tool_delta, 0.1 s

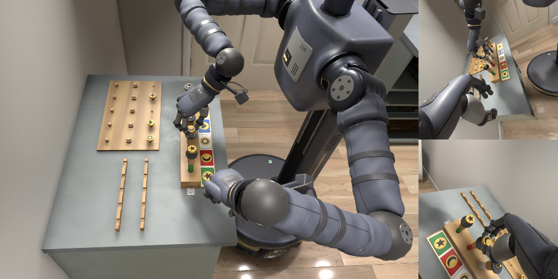R 4 682 596, -1 100 1, -89 0 -46, 14, tips 15 33 123, 25 61 125, 4 62 125, -10 43 56, -22 42 51. L 91 625 331, 0 100 0, 41 0 -91, 31, tips 15 -24 124, 24 -70 125, 6 -70 125, -10 -40 66, -21 -39 60. Base. Camera 829, 6 77 63, 100 -8 0

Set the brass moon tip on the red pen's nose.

R499500509501500500487t504531486i497484494m501483492r500500500l500500500 L499500501500500500499t501500500i500500500m500500500r500500499l501499499 B500500500
